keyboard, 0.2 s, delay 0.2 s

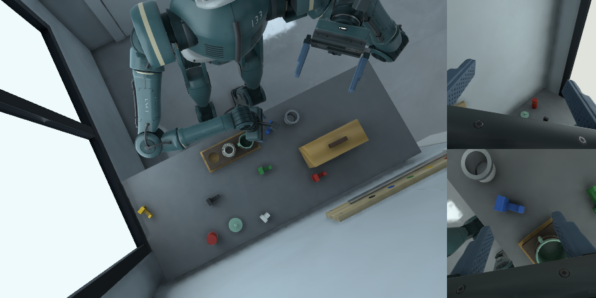R 135 1088 202, 42 91 0, 0 0 -100, 75. L 217 636 230, -35 7 -93, -91 20 36, 110. Base. Camera 1213, -1 99 12, 100 1 0

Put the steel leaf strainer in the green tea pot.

R> d37 f5 w24 e3 j1 z4
